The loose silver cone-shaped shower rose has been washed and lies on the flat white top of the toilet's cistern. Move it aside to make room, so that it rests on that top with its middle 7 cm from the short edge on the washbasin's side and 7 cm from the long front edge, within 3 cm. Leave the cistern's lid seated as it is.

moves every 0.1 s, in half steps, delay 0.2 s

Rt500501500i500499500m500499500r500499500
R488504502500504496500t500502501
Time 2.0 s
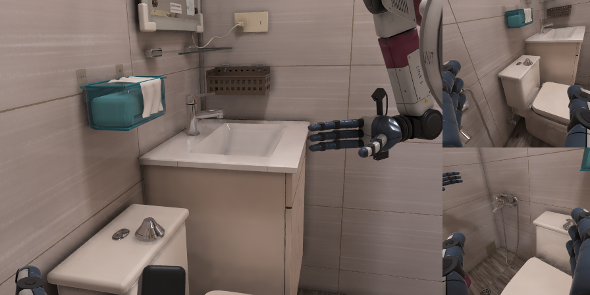C516 R558552445410507458458502591126t500425645i523574647m500574647r477574647e582474458 L482548312473507596594522525126t500576645i523426647m500426647r477426647e471469259

R468508505500508492500t500508503i500496501m500496501r500496501
R446514508500514486500t500504500i500496500m500496500r500496500
R430520510501520482500t500503499i500496500m500496500r500496500
R418524513501522478500t500501498i500497499m500497499r500497499
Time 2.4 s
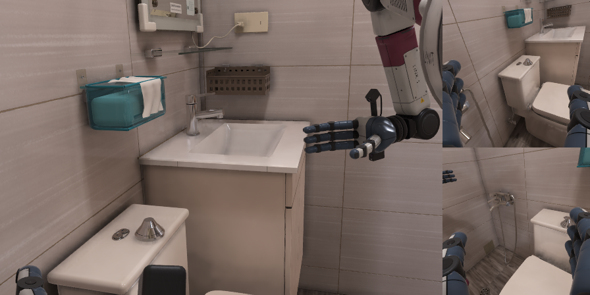C516 R553553445408510461462504592126t500428646i523571647m500571647r477571647e581473457 L482548312473507596594522525126t500576645i523426647m500426647r477426647e471469259

R410526513501522478500t500501498i500497499m500497499r500497499
R406528515501522478500t500503499i500496499m500496499r500496499
R406528515501524476500t500503500i500495500m500495500r500495500
R406528515501524476500t500504500i500495500m500495500r500495500e455474482
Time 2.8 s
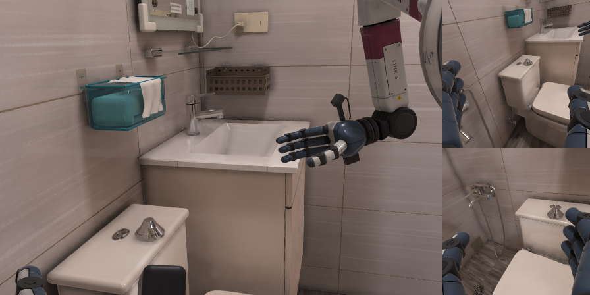C516 R536559448406524475477508597118t500431645i523566647m500566647r477566647e575468455 L482548312473507596594522525126t500576645i523426647m500426647r477426647e471469259

R404530515501524476500t500504500i500495500m500495500r500495500
R404532515501524476500t500507500i500495500m500495500r500495500
R407532517501522478500t500504500i500495500m500495500r500495500
R409532517501522478500t500508500i500494500m500494500r500494500
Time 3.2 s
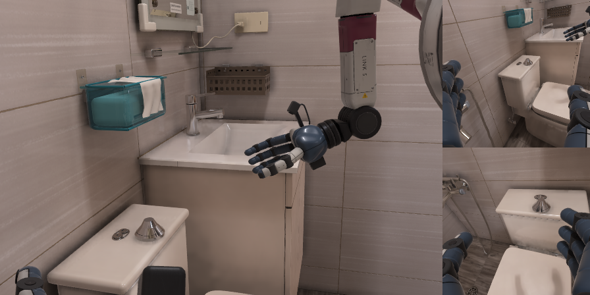C516 R516565452408539491495510599107t500435645i523560646m500560646r477560646e567464452 L482548312473507596594522525126t500576645i523426647m500426647r477426647e471469259

R407534517503524476500t500501501i500497501m500497501r500497501e435496476
R405534517503524476500t500510502i500493501m500493501r500493501e421498469
R407536517501524478500t500503500i500495500m500495500r500495500e413506463 Le500500500
R407538519501524478500t500510499e408510455
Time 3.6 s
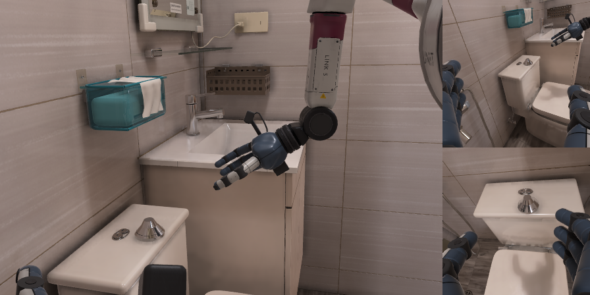C516 R496573456415553506512509599097t500441645i523555647m500555647r477555647e557463449 L482548312473507596594522525126t500576645i523426647m500426647r477426647e471469259

R409540521501522476500i500496500m500496500r500496500
R413538519501522476500t500502500i500498500m500498500r500498500
R423536517503524478500t500510500i500492500m500492500r500492500
R436532512503522480500t500501500i500498500m500498500r500498500
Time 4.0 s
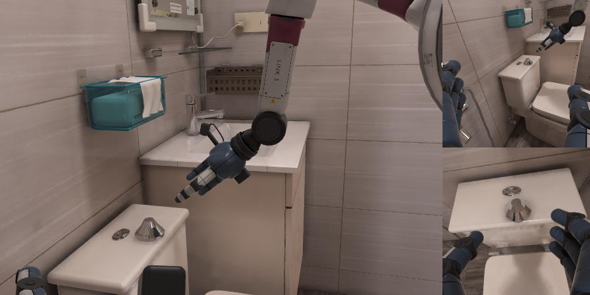C516 R478581461427566518529506596083t500449645i523550647m500550647r477550647e539465441 L482548312473507596594522525126t500576645i523426647m500426647r477426647e471469260

R450526510501518484500t500507500i500496500m500496500r500496500e432518436
R468516507502510490500t500498499i500502500m500502500r500502500e454514454
R486506504502504496500e477506475
R496500502e492504492
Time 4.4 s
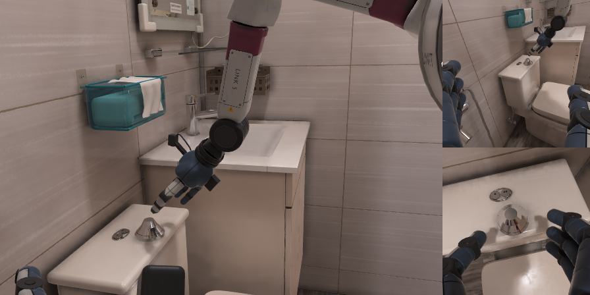C516 R466588463439575528542501591075t500453646i523545647m500545647r477545647e523470428 L482548312473507596594522525126t500576645i523426647m500426647r477426647e471469259

hold
hold
hold
hold
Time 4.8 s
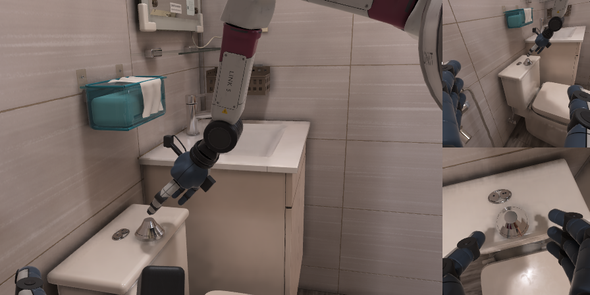C516 R464588463440575528543500590078t500451645i523547647m500547647r477547647e520471425 L482548312473507596594522525126t500576645i523426647m500426647r477426647e471469259

hold
R502500502
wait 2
R498502500
R488510504e490512492
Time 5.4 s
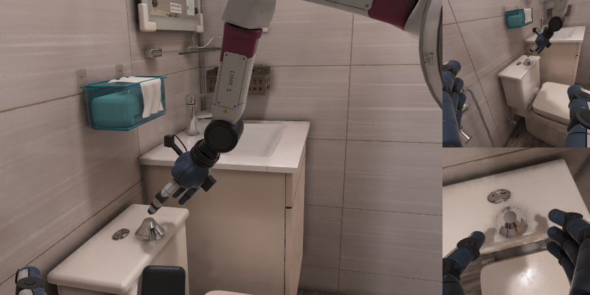C516 R465588464440575529543500590079t500451645i523547647m500547647r477547647e520470425 L482548312473507596594522525126t500576645i523426647m500426647r477426647e471469259

R476522509t500503500i500497500m500497500r500497500e480528487
R466532511t500504500i500498500m500498500r500498500
R462538513i500497500m500497500r500497500
R466538513t500504500i500495500m500495500r500495500
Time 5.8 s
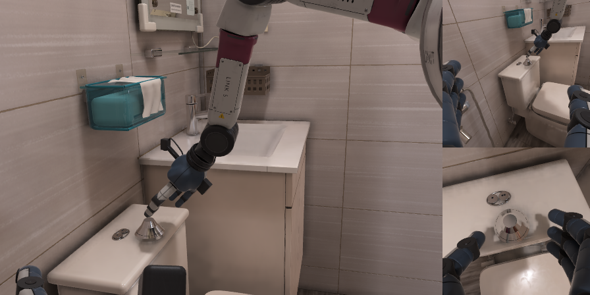C516 R462591465440575528543500590077t500452645i523546647m500546647r477546647e518473424 L482548312473507596594522525126t500576645i523426647m500426647r477426647e471469259

R472534511
R482528507t500505500i500495500m500495500r500495500
R488520504t500508500i500492500m500492500r500492500
R492512504t500512500i500488500m500488500r500488500
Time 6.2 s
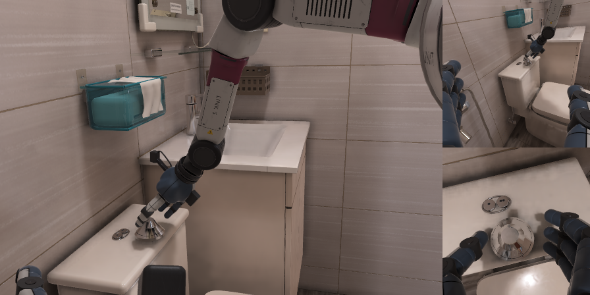C516 R455598467440575528543500590069t500456645i523542647m500542647r477542647e516483425 L482548312473507596594522525126t500576645i523426647m500426647r477426647e471469259

R496508502t500512500i500488500m500488500r500488500
R498504500t500512500i500488500m500488500r500488500
Rt500512500i500488500m500488500r500488500
R500502500t500501500i500500499m500500499r500499500
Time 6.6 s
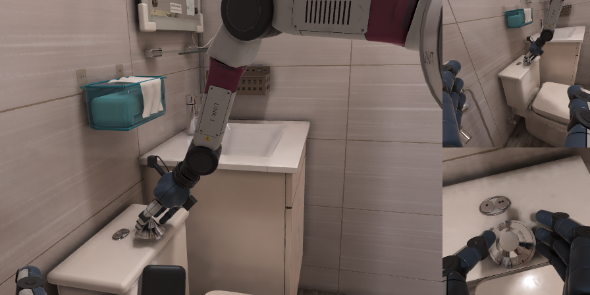C516 R454601468440575529543500590047t500466645i523530647m500530647r477530647e515487425 L482548312473507596594522525126t500576645i523426647m500426647r477426647e471469259

Rt500502499i500501499m500501499r500498499
hold
Rt500506499i500498500m500498500r500494499
hold
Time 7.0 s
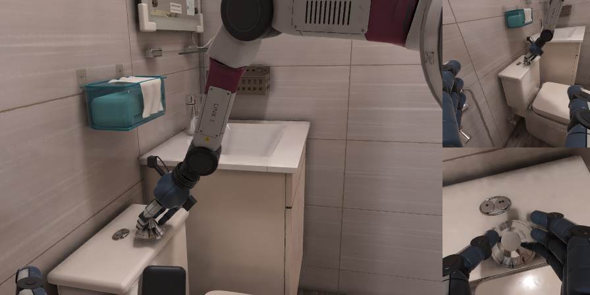C516 R453601468440575529543500590040t500469645i523526646m500526646r477529647e515487425 L482548312473507596594522525126t500576645i523426647m500426647r477426647e471469259

R500502506
R501502516
R499502528
R499502540
R500502550500500502500
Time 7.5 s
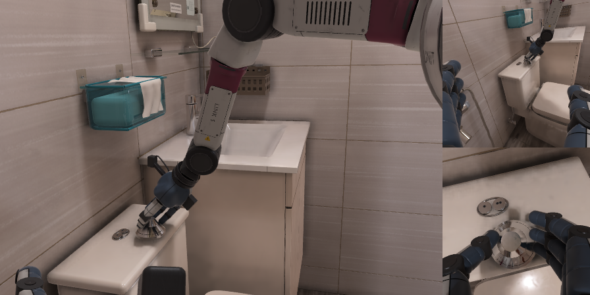C516 R454601470440575529543500590037t500469645i523524646m500524646r477528647e516488426 L482548312473507596594522525126t500576645i523426647m500426647r477426647e471469259

R500502560
R498504564e548532552
R498504562500500502500e554538554
R500502558e554538548
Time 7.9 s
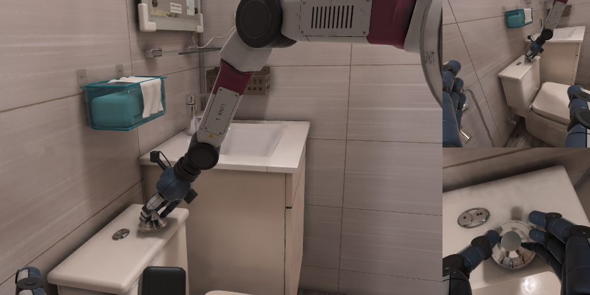C516 R453601480440575529543500590036t500470645i523524646m500524646r477528647e522491433 L482548312473507596594522525126t500576645i523426647m500426647r477426647e471469259

R502504550502500502500e552540542
R501504540
R501504530500500502500
R501502522500500502500
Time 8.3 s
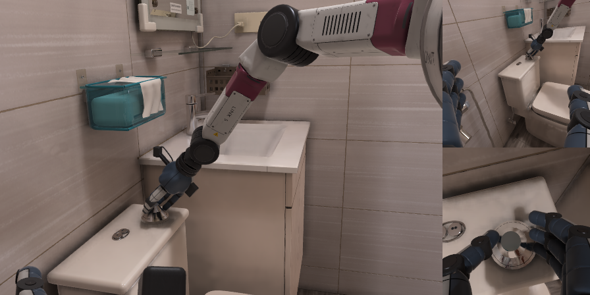C516 R453601491439574529543500590037t500469645i523524646m500524646r477528647e532499443 L482548312473507596594522525126t500576645i523426647m500426647r477426647e471469259

R502502512
R500502504500500502500
hold
hold
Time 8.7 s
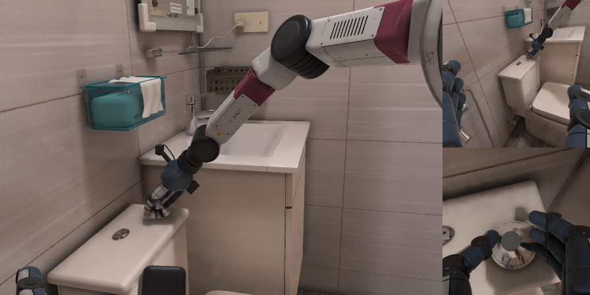C516 R453601495439574530543500590037t500469645i523524646m500524646r477528647e539504448 L482548312473507596594522525126t500576645i523426647m500426647r477426647e471469259

R498500498t500504499r500496499
R500498496t500501500r500499500
R502490494t500499500i500501500m500501500r500501500
R506480494
R518466489t500497500i500503500m500503500r500502500
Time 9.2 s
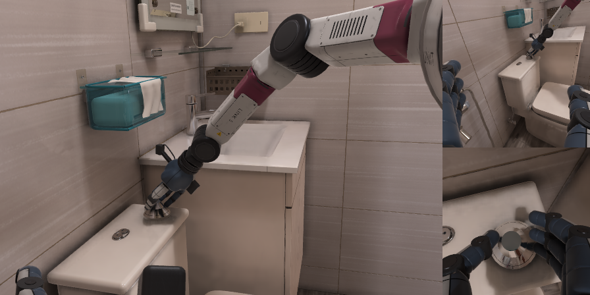C516 R454601495439573530543500590037t500469645i523524646m500524646r477529647e539504448 L482548312473507596594522525126t500576645i523426647m500426647r477426647e471469259

R531458485t500496500i500507500m500507500r500503500
R551454478t500488499i500515500m500515500r500511499
R569456474t500481499i500522500m500522500r500518499
R573464473t500476500i500525500m500525500r500524499
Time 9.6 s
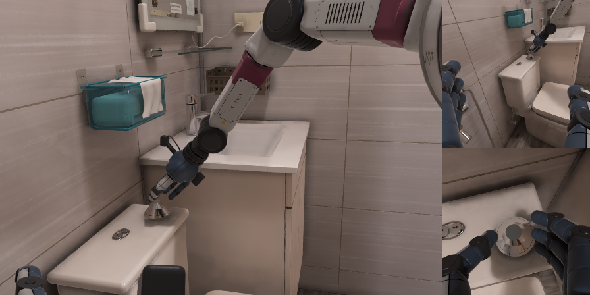C516 R458593492438573529543500590043t500467645i523528646m500528646r477531647e535492445 L482548312473507596594522525126t500576645i523426647m500426647r477426647e471469259

R567472476t500482500r500518500e514438492
R553482478e514456496
R537488483e512470498
R520496489e506488500
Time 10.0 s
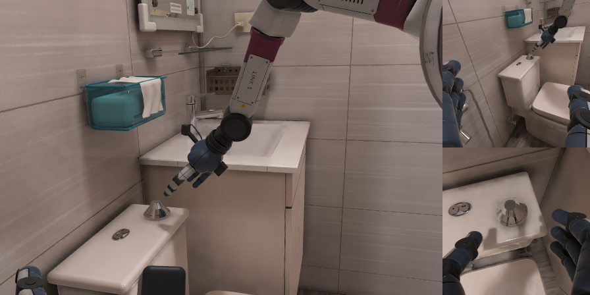C516 R473586487438573530544500590090t500446645i523553647m500553647r477553647e535475441 L482548312473507596594522525126t500576645i523426647m500426647r477426647e471469259

Rt500499500i500501500m500501500
R502502500
hold
hold
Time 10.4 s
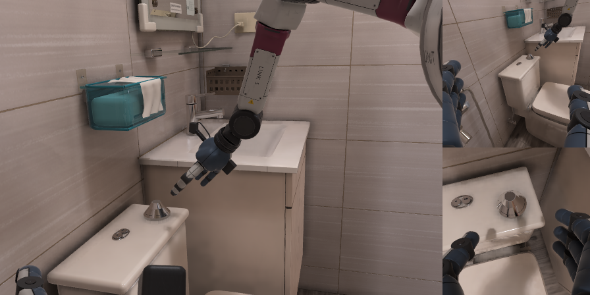C516 R476585485438573530543500590094t500443645i523555646m500555646r477555647e536472441 L482548312473507596594522525126t500576645i523426647m500426647r477426647e471469259

hold
hold
R498502498
hold
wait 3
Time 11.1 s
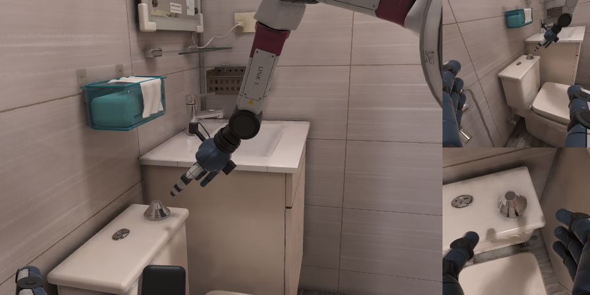C516 R476585485439573529543500590095t500443645i523555646m500555646r477555647e536472441 L482548312473507596594522525126t500576645i523426647m500426647r477426647e471469259

hold
hold
hold
hold
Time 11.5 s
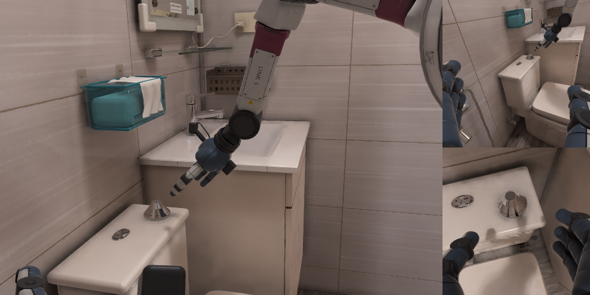C516 R476585485439573529543500590095t500443645i523555646m500555646r477555647e536472441 L482548312473507596594522525126t500576645i523426647m500426647r477426647e471469259

hold
hold
hold
hold
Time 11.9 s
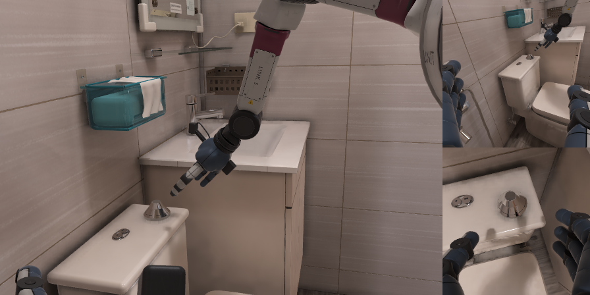C516 R476585485439573529543500590095t500443645i523555646m500555646r477555647e536472441 L482548312473507596594522525126t500576645i523426647m500426647r477426647e471469259

done
